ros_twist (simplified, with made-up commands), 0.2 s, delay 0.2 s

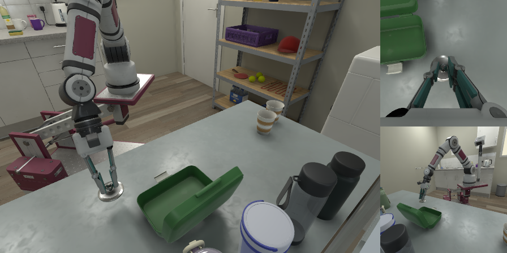R 532 -606 837, 29 -38 -88, -79 -61 0, 20. Camera 801 -930 1264, -12 81 -57, 99 14 -1

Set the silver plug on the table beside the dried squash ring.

twist: {linear: {x: -0.162, y: -0.028, z: -0.075}, angular: {x: -0.01, y: -0.02, z: -0.11}}
gripper: {position: 0.000}
